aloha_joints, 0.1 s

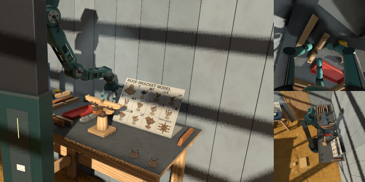R joints 23 23 65 9 -50 166, 543 -178 73, -1 0 -100, -98 21 1, 50, tips 0 -33 153, 29 17 152, -29 17 152. Torso joints 752. Base. Camera -1106 -805 696, 93 25 -29, 28 -96 7
[0.394, 0.404, 1.139, 0.152, -0.864, 2.905, 0.34, 0.000, -0.033, 0.153, 0.029, 0.017, 0.152, -0.029, 0.017, 0.152, 0.752, 0.000, 0.000, 0.000]

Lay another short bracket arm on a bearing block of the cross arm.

[0.415, 0.391, 1.068, 0.184, -0.778, 2.857, 0.34, 0.000, -0.033, 0.153, 0.029, 0.016, 0.152, -0.029, 0.016, 0.152, 0.752, 0.000, 0.000, 0.000]
